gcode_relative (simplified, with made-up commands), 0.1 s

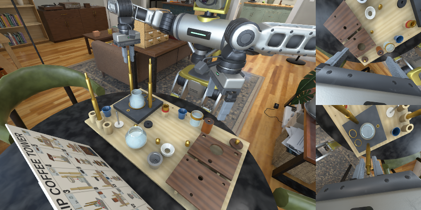R 348 -223 1011, 1 0 -100, 98 -22 0, 23. L 385 231 1005, 0 0 -100, -76 -65 0, 110. Base. Camera 792 312 1296, -61 -47 -64, -64 77 4

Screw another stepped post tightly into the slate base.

T1 G91 G1 X0.0 Y0.0 Z0.0 A0.0 B0.0 C12.3 S23.3
